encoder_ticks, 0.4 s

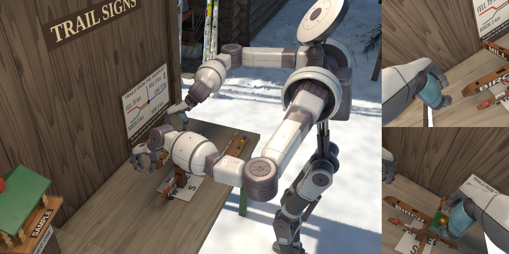R joints 97 -2 -90 94 50 -94 96, 598 306 377, -1 2 -100, 100 -2 -1, 52, tips 21 22 153, 30 95 155, 6 94 154. L joints 30 80 -23 104 66 -54 23, 628 560 316, 0 1 -100, -100 -1 0, 29, tips 22 -32 153, 30 -82 154, 6 -81 155. Torso joints 553. Base. Camera -112 1559 1347, 38 -74 -56, -90 -43 -3
3150,2028,1028,3120,2615,981,3142,52,21,22,153,30,95,155,6,94,154,2391,2962,1787,3236,2804,1429,2308,29,22,-32,153,30,-82,154,6,-81,155,553,0,0,2048

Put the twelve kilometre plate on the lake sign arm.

3167,2100,1042,3204,2633,965,3144,52,21,22,154,30,94,155,6,94,154,2509,2926,1809,3277,2809,1273,2324,14,22,-44,150,30,-74,152,6,-77,153,552,0,0,2048
